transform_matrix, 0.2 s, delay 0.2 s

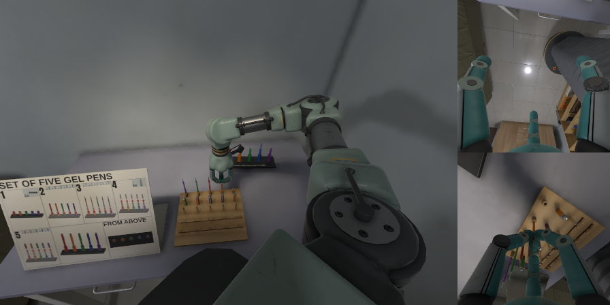R 429 -364 107, 1 0 -100, -77 64 0, 0, tips 0 -8 146, 7 4 146, -6 3 146. L 359 268 369, 0 1 -100, 0 -100 -1, 142, tips 0 82 147, 71 -41 147, -71 -41 147. Base. Head -45 42. Camera 85 -59 668, 52 -52 -67, -71 -71 0
right matrix: -0.636 -0.772 0.005 0.429 -0.772 0.636 -0.001 -0.364 -0.003 -0.005 -1.000 0.107; gripper: 0.000; thumb: 0.000 -0.008 0.146; index: 0.007 0.004 0.146; middle: -0.006 0.003 0.146
left matrix: 1.000 -0.004 0.002 0.359 -0.004 -1.000 0.005 0.268 0.002 -0.005 -1.000 0.369; gripper: 0.142; thumb: 0.000 0.082 0.147; index: 0.071 -0.041 0.147; middle: -0.071 -0.041 0.147
base: 0.000 0.000 0.000
head: -0.783 0.734

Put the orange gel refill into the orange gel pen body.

right matrix: -0.636 -0.772 0.005 0.429 -0.772 0.636 -0.001 -0.364 -0.002 -0.005 -1.000 0.118; thumb: 0.000 0.002 0.140; index: -0.006 -0.004 0.137; middle: 0.006 -0.004 0.138
left matrix: 1.000 -0.004 0.001 0.359 -0.004 -1.000 0.005 0.268 0.001 -0.005 -1.000 0.370
